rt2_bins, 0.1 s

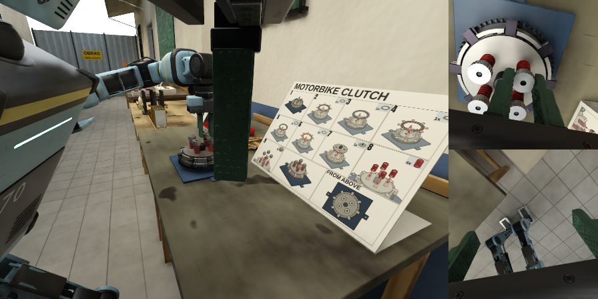R 398 -338 253, 0 0 -100, -35 -94 0, 110. L 477 273 101, -1 0 -100, 98 17 -1, 22. Base. Camera 389 -398 307, 21 91 -36, 98 -22 1

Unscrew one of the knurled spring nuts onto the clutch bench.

0 128 128 128 128 128 128 0 128 128 128 128 128 128 180 128 128 128
